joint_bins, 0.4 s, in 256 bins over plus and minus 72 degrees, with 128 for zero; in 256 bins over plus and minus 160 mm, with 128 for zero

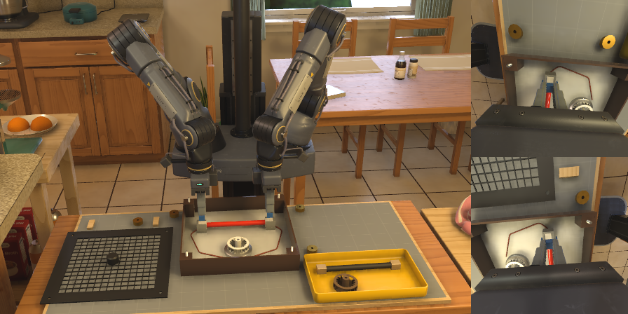R joints 2 41 21 105 -44 51 -45, 444 -114 834, -1 0 -100, -100 -6 1, 13. L joints -19 42 1 105 -28 45 -44, 434 69 834, -1 0 -100, 100 6 -1, 13. Torso joints 466. Base. Camera 1688 1 1592, -90 -2 -44, -1 100 -2

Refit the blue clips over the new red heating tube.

128 129 127 128 127 127 128 0 128 129 127 128 127 126 128 0 128 128 128 128
